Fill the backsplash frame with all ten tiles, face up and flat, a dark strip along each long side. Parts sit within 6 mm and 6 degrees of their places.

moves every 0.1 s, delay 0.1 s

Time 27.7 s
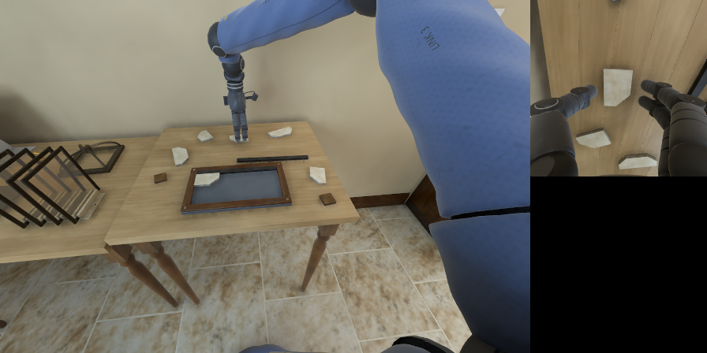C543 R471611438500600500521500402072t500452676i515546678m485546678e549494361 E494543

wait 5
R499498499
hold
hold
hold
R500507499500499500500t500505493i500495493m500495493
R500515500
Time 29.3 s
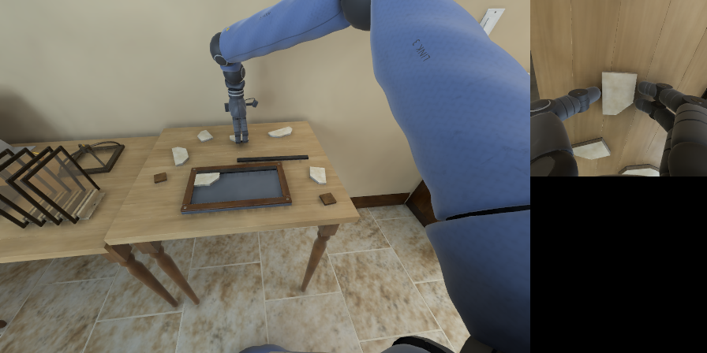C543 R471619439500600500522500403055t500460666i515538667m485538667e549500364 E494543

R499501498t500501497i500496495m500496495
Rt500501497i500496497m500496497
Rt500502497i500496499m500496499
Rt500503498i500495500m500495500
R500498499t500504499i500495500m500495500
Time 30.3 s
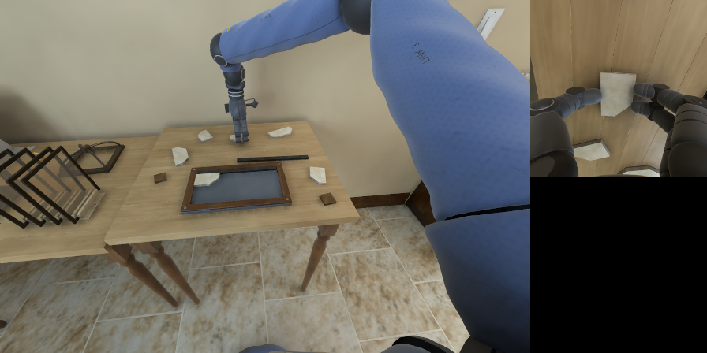C543 R471619439500600500523500403045t500463660i515531660m485531660e550501364 E494543

Rt500507497
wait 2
R501488496
R503478491501501500500
R508474481
R513476470501501500500
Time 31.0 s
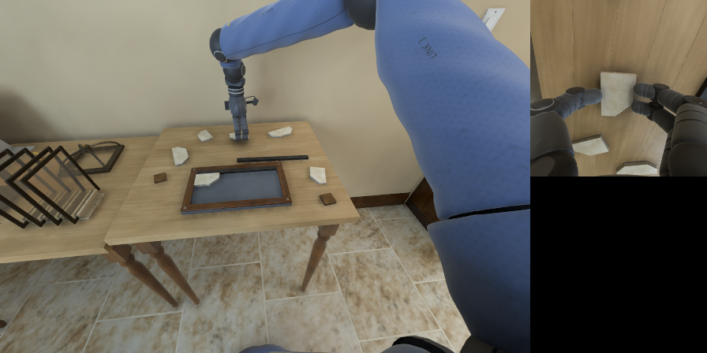C543 R472615437500600500522500403045t500464660i515531660m485531660e552498363 E494543

R518483458501502500500
R521491450501503500500
R522496447501503500500e544490490
R522497446500503500500e542491489
R523499446500503500500e540495490
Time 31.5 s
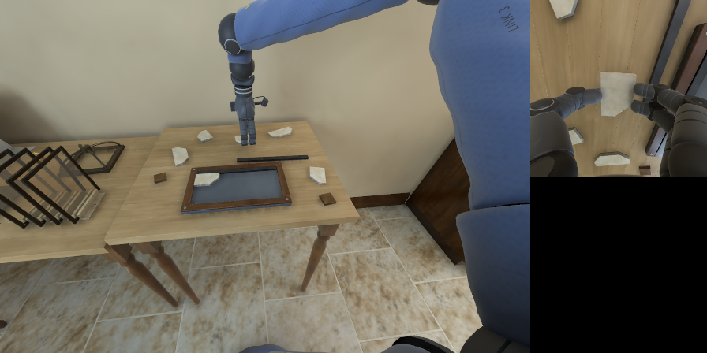C543 R482608415499600504518504402045t500464660i515531660m485531660e574489357 E494543

R523499446500502500500e539496489
R523499446500502500500e536497489
R522499447500503500500e533498489
R520502453500503500500e528500491
R517506461500502500500e521504494
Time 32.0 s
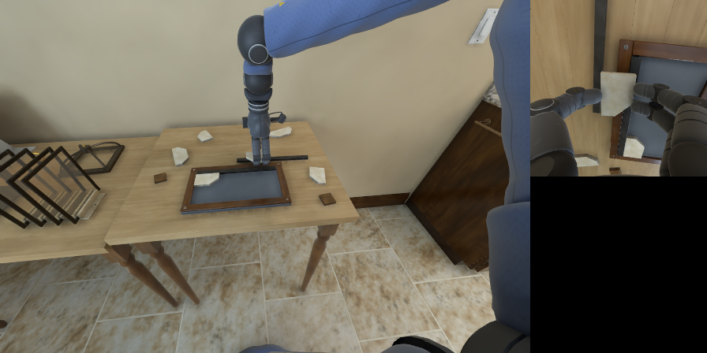C543 R495608386499600507513507401045t500464660i515531660m485531660e596485350 E494543

R511509472e514505497
R506510482
R502506492
R500501497
hold
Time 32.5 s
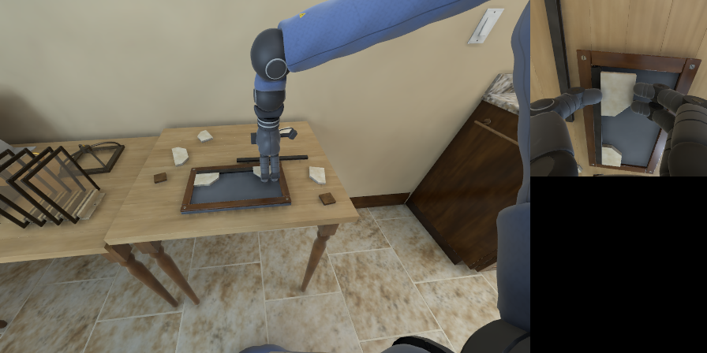C543 R501612373499600508511508401045t500464660i515531660m485531660e602486349 E494543

hold
hold
R500501499501501500500
R501503498
R501504498
R500505499
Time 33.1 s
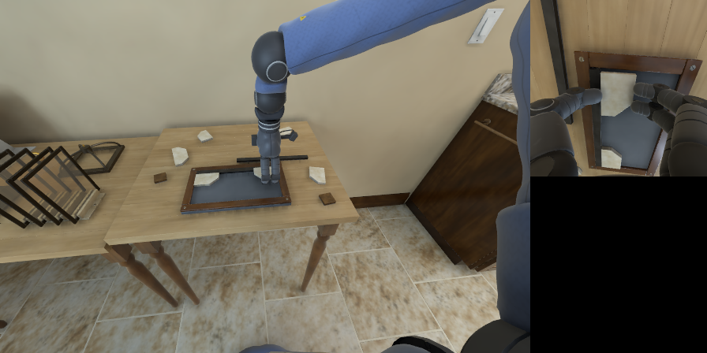C543 R501613372499600508511508401045t500464660i515531660m485531660e603487349 E494543

R499505500
R499504501
R501501502
R502499502
hold
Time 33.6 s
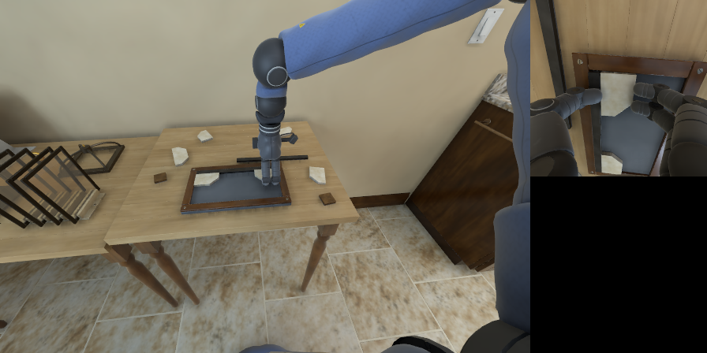C543 R502616373499600508511508401045t500464660i515531660m485531660e603489350 E494543

R500499500
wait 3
R500499499t500504498i500497499m500497499
Rt500501500i500499500m500499500
R500496499t500499501i500502500m500502500
R500491500t500497505i500503500m500503500
R500484502t500495508i500507505m500507505
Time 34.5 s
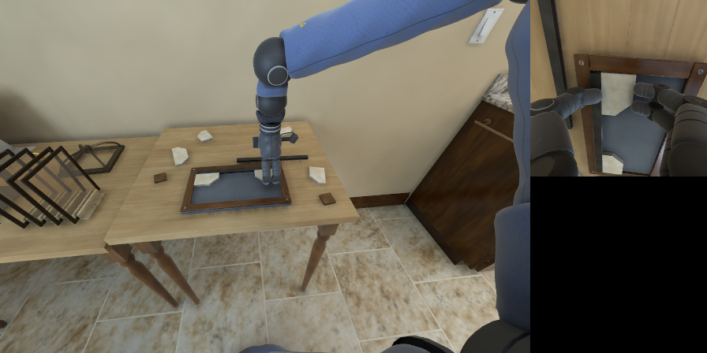C543 R502615374499600508511508401046t500463660i515531660m485531660e603489350 E494543

R501479507500499500500t500490515i500511516m500511516
R503481519499497500500t500493512i500509515m500509515e505493494
R506486533499495500500t500496507
R509492546499493499500t500497502i500504504m500504504
R511497555499492499500t500495502i500503502e494506506
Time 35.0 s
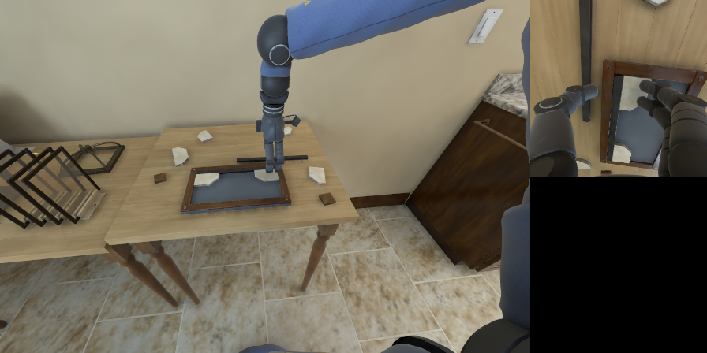C543 R505607385498600506516506402067t500454676i515543676m485543676e605485347 E494543

R512499559499492499500t500499500e490505507
R512499559499491499500t500501499e487506509
R512499559500491499500e483507511
R512499560500492499500e478507512
R512499560500492499500e474507512
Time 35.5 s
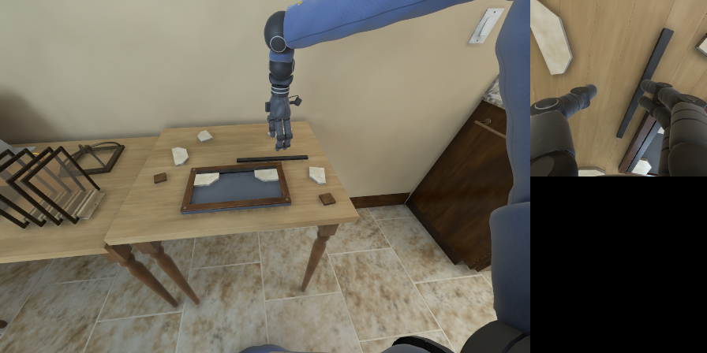C543 R512607418499600502533502405072t500452676i515546677m485546677e598488351 E494543

R512499558500491499500e470508513
R510502551500492499500
R509506543501494499500e475520517
R506509530501496499500e486525515
R503510518501497499500e491521512
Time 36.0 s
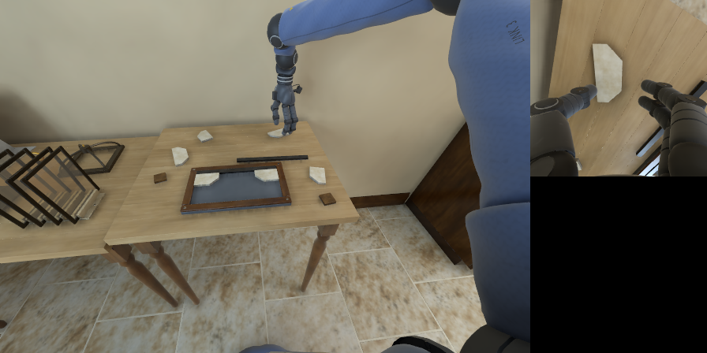C543 R518609446500600499545500411072t500452676i515546677m485546677e584493358 E494543

R501506507
hold
hold
hold
hold
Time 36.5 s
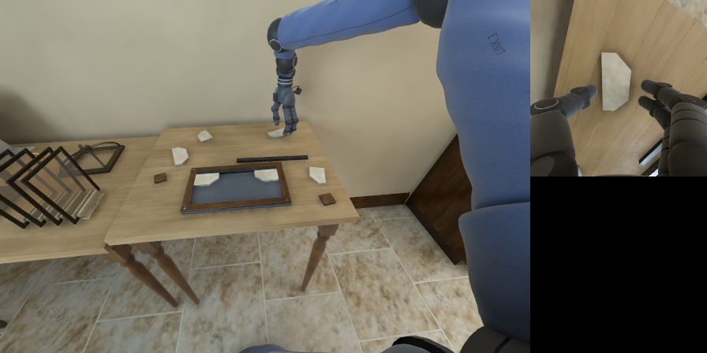C543 R519611449500600500547500412072t500452676i515546677m485546677e582498361 E494543

hold
R499499499
R499503500t500505493i500495493m500495493
R499511502500499500500
R499516502t500504493i500495493m500495493
R499515501t500504493i500496493m500496493
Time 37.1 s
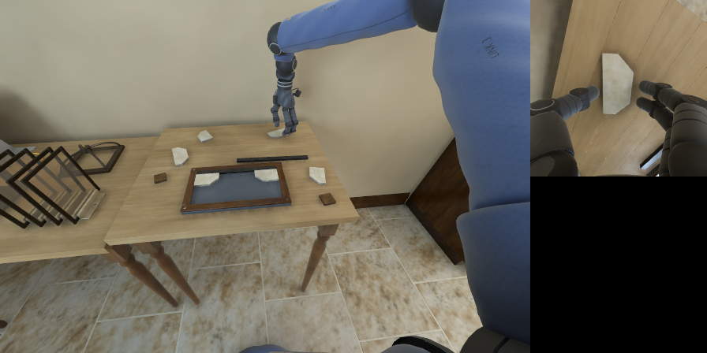C543 R519615450500600500548500412062t500457670i515541672m485541671e581500362 E494543

R500509500t500504494i500496493m500496493
R500504499t500503495i500496493m500496493
R499502499t500502497i500496494m500496494
R499501499t500501497i500496496m500496496
Rt500502497i500496498m500496498
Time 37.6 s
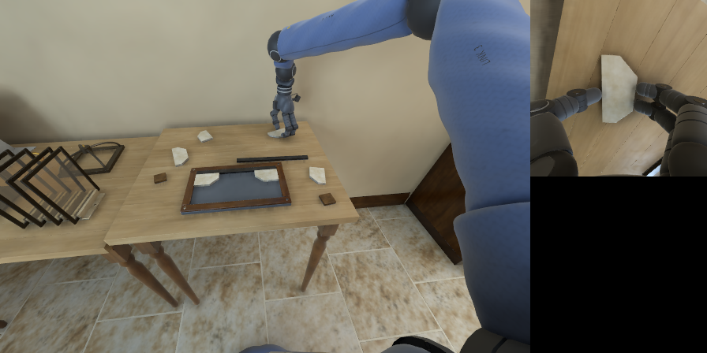C543 R518620451500600500548500412050t500462663i515535662m485535662e581503363 E494543

Rt500502496i500496499m500496499
Rt500503497i500495499m500499499
Rt500500502i500499499m500499499
R499498499t500502503i500498499m500498499
Rt500502502
